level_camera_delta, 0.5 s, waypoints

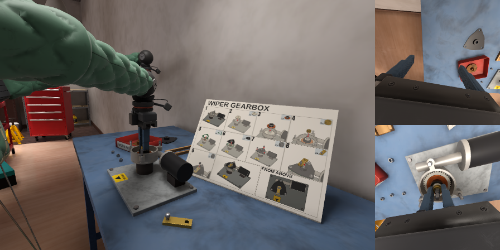R -144 212 606, 0 100 0, 58 0 -82, 20. L -259 59 1185, 0 100 0, 44 0 -90, 110. Camera 1183, 1 22 98, 100 -3 0

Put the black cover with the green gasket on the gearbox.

R501501500500500500514 L500500500
